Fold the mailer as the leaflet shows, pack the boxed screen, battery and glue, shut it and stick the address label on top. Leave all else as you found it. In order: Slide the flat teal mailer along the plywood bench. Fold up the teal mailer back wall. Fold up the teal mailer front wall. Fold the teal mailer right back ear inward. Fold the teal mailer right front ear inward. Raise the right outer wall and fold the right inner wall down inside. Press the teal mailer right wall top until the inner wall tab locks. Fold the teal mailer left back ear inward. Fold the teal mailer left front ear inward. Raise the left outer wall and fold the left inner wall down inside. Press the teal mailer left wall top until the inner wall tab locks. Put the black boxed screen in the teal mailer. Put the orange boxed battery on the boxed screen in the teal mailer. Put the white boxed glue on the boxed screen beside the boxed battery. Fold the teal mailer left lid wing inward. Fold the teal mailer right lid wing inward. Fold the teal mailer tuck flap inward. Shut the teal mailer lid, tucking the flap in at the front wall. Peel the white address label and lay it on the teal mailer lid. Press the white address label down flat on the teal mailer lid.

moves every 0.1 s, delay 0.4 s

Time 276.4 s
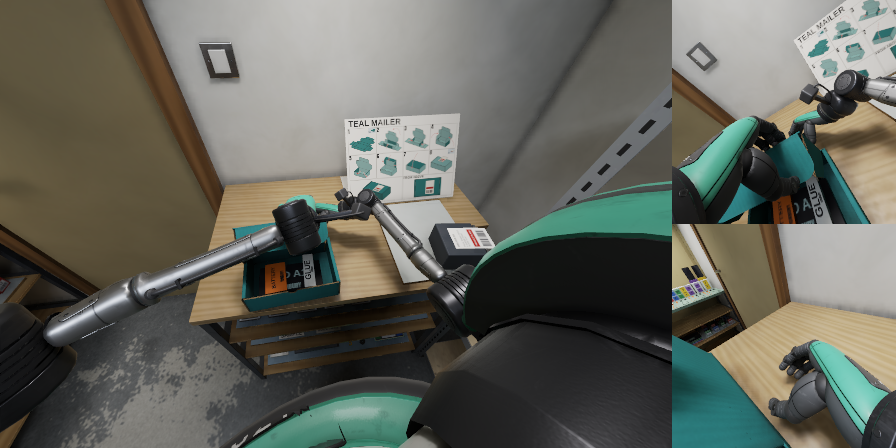C548 R478637365441567455439500579044t515517624i521577625m504577625r488577622l472579610e558596294 L489601339504597523523522405045t514486624i521426625m504425624r488424621l472425609e418565260 E471546

R500501502
R500502502 Lt502472494i500511498
Lt501474494m500506499
hold
Lt501475495i500510498l500501500
hold
L499505502497500499500t501479496i500508499m500505499r500501500
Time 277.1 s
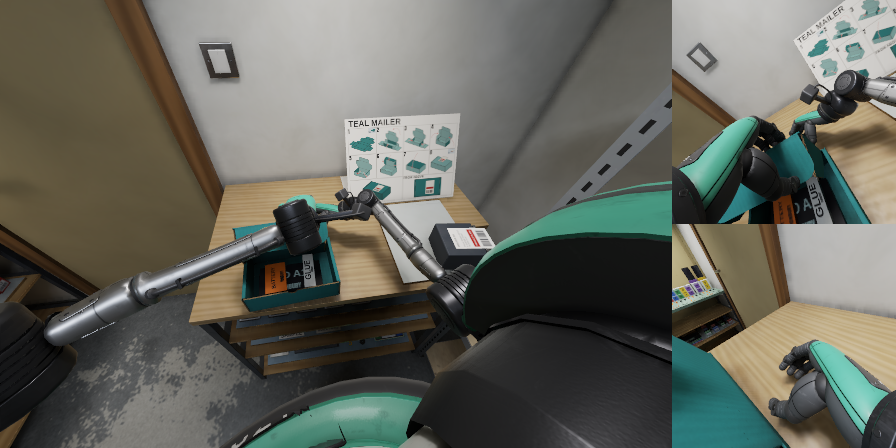C548 R478638365441567455439501579044t515517624i521577625m504577625r488577622l472579610e557596294 L489601339503597523523522405045t514486624i521426625m504425624r487424622l473426609e418565260 E471546

L499503503493500497500t501481497i500507499m500504499e500496502
L498501503490500496500t500482498i500506500m500504500
L497499502489500495500t500483498r500501500
L497499501489500495500t500482497
L497498502489500495500t500480497i500508499r500501500
L497498501490500496500t500479497i499509499m500506499
L497499500493500497500t501476496i499510498m500507499
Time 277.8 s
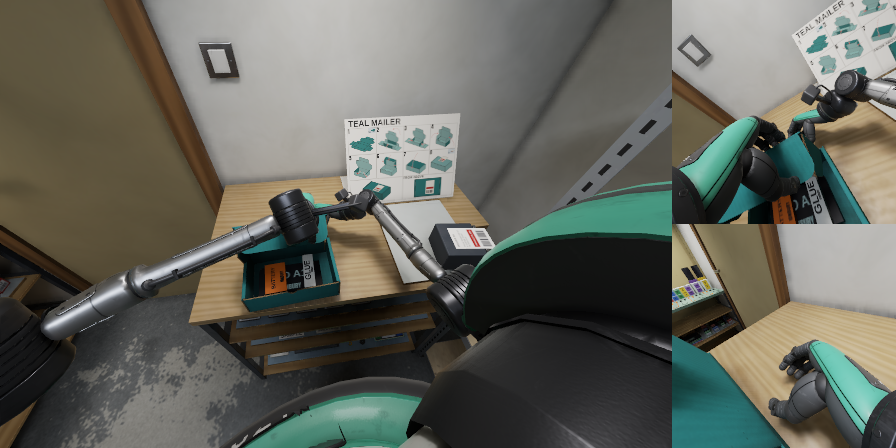C548 R478638365441567455439501579044t515517624i521577625m504577625r488577622l472579610e557596293 L488600339506598516523514404046t514486624i521425625m504425624r487424622l473426609e418564260 E471546

L498500500496500498500t501475496i499511498l500501500
Lt501474495
Lm500508498
hold
hold
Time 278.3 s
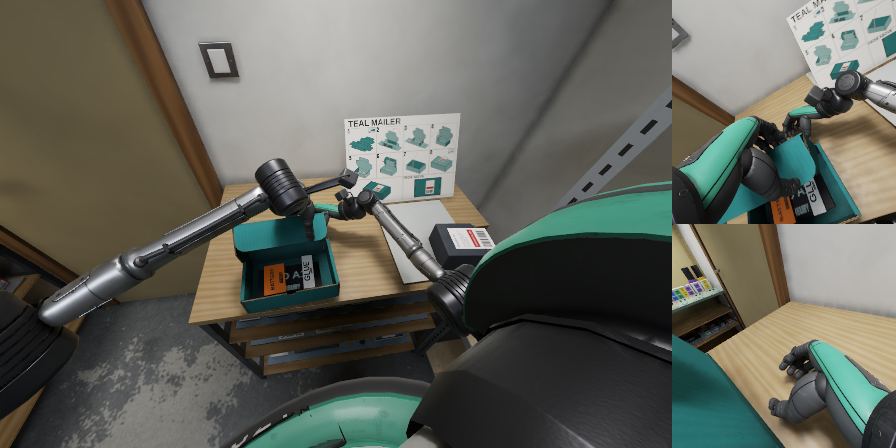C548 R478638365441567455439501579044t515517624i521577625m504577625r488577622l472579610e557596293 L488599339513599502522499403049t514488625i521424626m504423625r487422622l473425609e419562261 E471546

hold
L500504496502500501500
L501506493505500502500
L502508490508500502500
L502510489510500502500
